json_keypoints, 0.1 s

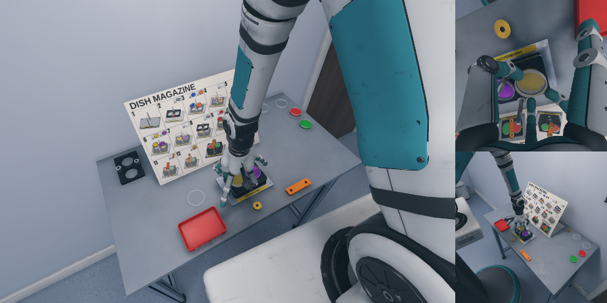R 438 23 63, 0 0 -100, 92 40 0, 50, tips 0 -33 135, 102 -33 138, 20 27 135, -19 27 135, -104 -33 135. Base. Camera 96 205 687, 57 -25 -78, -40 -92 0
{"arm": {"points": [437.6, 23.3, 182.9, 405.4, 9.3, 62.9, 470.0, 37.3, 63.0], "thumb": [0.0, -33.0, 134.7], "index": [102.4, -33.4, 137.8], "middle": [19.6, 26.9, 134.9], "ring": [-19.3, 27.2, 135.0], "little": [-104.0, -33.4, 135.4]}, "base": [0.0, 0.0, 0.000]}

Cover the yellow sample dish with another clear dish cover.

{"arm": {"points": [437.0, 23.7, 177.6, 411.9, 12.9, 57.6, 462.4, 34.7, 57.7], "thumb": [0.0, -25.0, 130.8], "index": [101.5, -33.2, 138.3], "middle": [16.5, 20.9, 131.9], "ring": [-16.3, 21.2, 132.0], "little": [-104.1, -33.3, 135.4]}, "base": [0.0, -0.1, 0.000]}
